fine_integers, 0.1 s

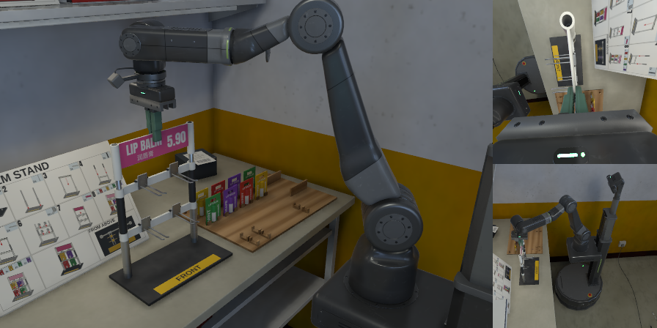R 572 198 349, 0 0 -100, 100 -7 0, 3. Base. Camera -225 885 708, 56 -73 -38, -79 -61 1
57182,19832,34922,22927,21475,-105,311,0,0,0

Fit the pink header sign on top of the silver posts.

57162,19786,33098,22921,21470,-77,0,3,7,1
